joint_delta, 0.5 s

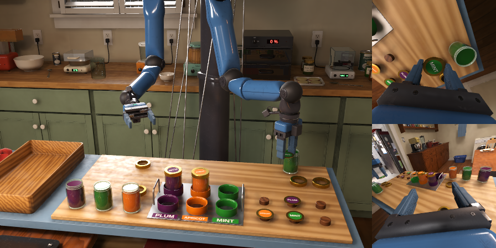R joints -30 -4 84 86 -40 87, 429 154 184, 33 93 -17, 94 -33 0, 86. L joints 82 11 90 1 -100 7, 143 637 127, 1 1 -100, -100 2 -1, 52. Torso joints 832. Base. Camera 1239 1386 731, -60 -71 -36, -76 65 -2

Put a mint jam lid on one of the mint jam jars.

L605464567498467377490 B500500500
